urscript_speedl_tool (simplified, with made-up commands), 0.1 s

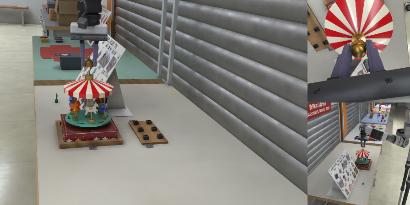R -188 260 1149, 1 100 1, -98 1 -17, 25. Base. Camera 509, 2 31 95, 100 -7 0

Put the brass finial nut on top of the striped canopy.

speedl(in_tool([-0.001, 0.000, 0.004, 0.06, -0.01, -0.05]), a=5)
rq_move(255)
set_base([0.000, 0.000, 0.00])
